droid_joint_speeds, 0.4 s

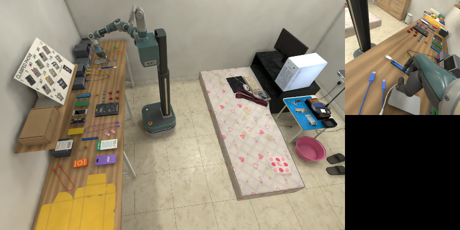R joints 82 67 -102 63 -48 91 81, 447 -416 91, -24 1 -97, -4 100 2, 9, tips 18 29 107, 18 64 108, 7 43 74, -10 40 66, -22 39 60. Torso joints 700. Base. Camera 194 1417 1305, -15 -58 -80, -96 27 -1

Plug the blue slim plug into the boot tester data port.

[-0.27, 0.35, 0.05, 0.07, 0.45, -0.56, 0.59, 0.90, 0.000, 0.000, 0.000, 0.000, 0.000, 0.000, 0.000, 0.000, 0.000, 0.000, 0.000, 0.000, 0.000, 0.000, 0.000, 0.000, 0.000, 0.000, 0.000]
